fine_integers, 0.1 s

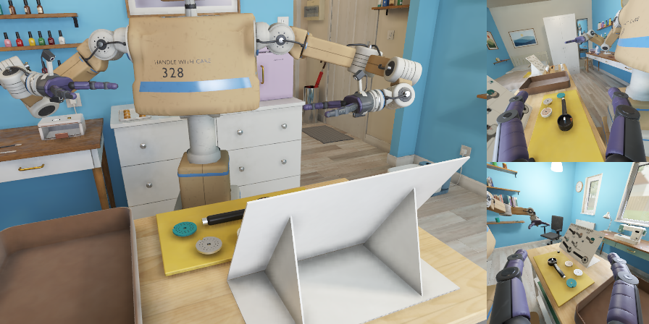R 358 -216 358, 32 95 -7, 95 -32 3, 126, tips 0 -74 146, 0 74 147. L 319 351 275, 19 -98 -8, -98 -18 -11, 126, tips 0 74 146, 0 -74 147. Base. Camera 1210 140 501, -92 1 -38, 2 100 -4
35818,-21644,35809,-14954,-11065,-14209,12610,0,-7438,14612,0,7362,14674,31854,35094,27487,13648,-12511,13816,12610,0,7407,14612,0,-7358,14664,0,0,0

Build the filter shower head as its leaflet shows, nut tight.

35822,-21653,35801,-14948,-11065,-14217,12610,0,-7436,14613,0,7360,14675,33575,33372,26052,14686,-13191,12924,10737,0,6160,14624,0,-6109,14678,0,-8,-1
